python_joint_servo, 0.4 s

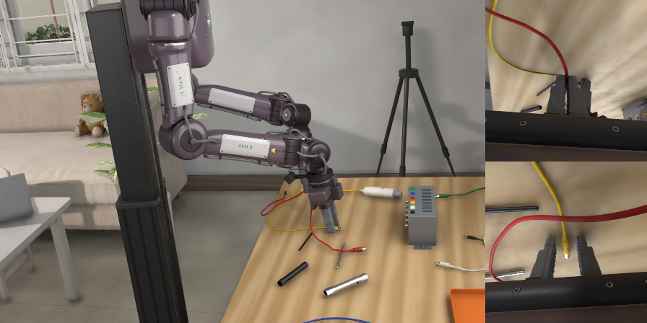R joints -5 7 -30 80 11 -66 43, 399 -112 814, 16 -7 -99, 38 93 0, 26. L joints -15 -9 -3 89 -48 -62 -37, 348 -5 878, 6 -50 -87, 99 12 0, 3. Torso joints 945. Base. Camera 282 -1626 1606, -6 93 -36, 99 2 -11
right.servo_j([-0.079, 0.118, -0.528, 1.392, 0.194, -1.153, 0.747])
right.gripper.move(0.026)
left.servo_j([-0.255, -0.162, -0.055, 1.560, -0.835, -1.091, -0.653])
left.gripper.move(0.003)
torso.move(0.945)
base.move(0.000, 0.000, 0.000)

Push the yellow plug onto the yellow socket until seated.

right.servo_j([-0.079, 0.118, -0.527, 1.393, 0.193, -1.154, 0.746])
right.gripper.move(0.000)
left.gripper.move(0.000)
